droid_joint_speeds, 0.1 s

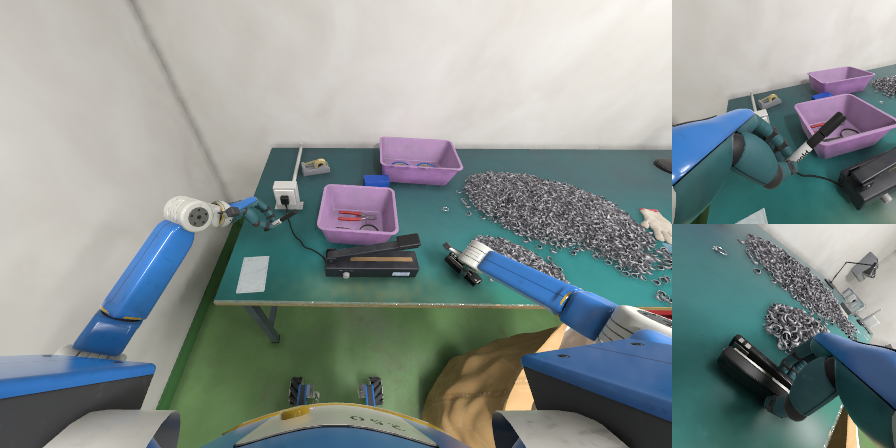R joints 25 56 -53 75 23 -63 103, 540 -482 21, 0 0 -100, 47 -88 0, 31, tips 15 22 124, 22 68 125, 4 69 125. L joints 14 40 -9 108 56 -63 35, 572 193 253, 0 -57 -82, -100 0 0, 6, tips 16 -37 123, 20 -58 124, 4 -58 124. Torso joints 716. Base. Head 0 49. Camera 132 -1 753, 66 0 -75, 0 -100 0

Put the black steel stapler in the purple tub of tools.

[-0.01, 0.09, 0.04, 0.15, 0.05, -0.08, -0.02, 0.83, 0.000, 0.000, 0.000, 0.000, 0.000, 0.000, 0.000, 0.000, 0.000, 0.00, 0.00, 0.00, 0.00, 0.00, 0.00, 0.00, 1.00, 0.000, 0.000, 0.000, 0.000, 0.000, 0.000, 0.000, 0.000, 0.000, 0.000, 0.000, 0.000, 0.00, 0.00, 0.00]
